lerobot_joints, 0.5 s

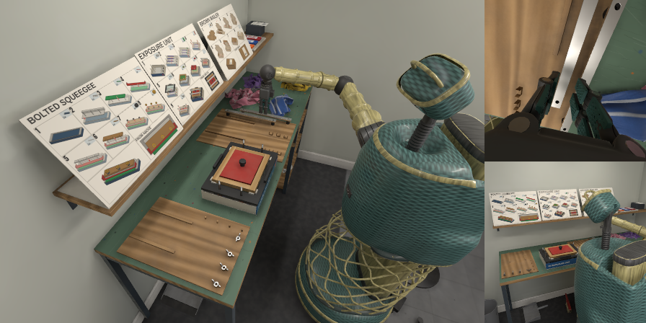R joints 150 91 42 107 -88 -102 31, 561 -647 104, 0 0 -100, -26 -97 0, 31. Torso joints 492. Camera 602 747 937, 4 -74 -68, -100 -8 2
{"j1.pos": 149.8, "j2.pos": 91.2, "j3.pos": 42.1, "j4.pos": 107.0, "j5.pos": -87.6, "j6.pos": -101.7, "j7.pos": 31.4, "grip.pos": 28, "t1.pos": 492.2}

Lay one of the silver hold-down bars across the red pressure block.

{"j1.pos": 147.1, "j2.pos": 87.5, "j3.pos": 39.5, "j4.pos": 104.0, "j5.pos": -87.0, "j6.pos": -96.2, "j7.pos": 31.0, "grip.pos": 28, "t1.pos": 492.2}
